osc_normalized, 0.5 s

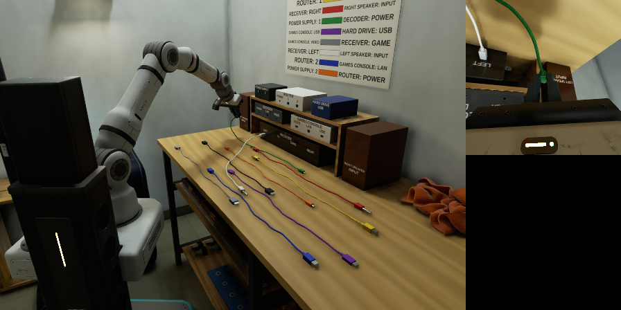R 747 -349 121, 51 -31 -80, 53 85 0, 11. Base. Camera -763 -423 491, 93 6 -36, 5 -100 -3

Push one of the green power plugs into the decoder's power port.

[-0.215, -0.066, 0.212, -0.001, -0.004, -0.546, 1.00, 0.000, 0.000, 0.000]
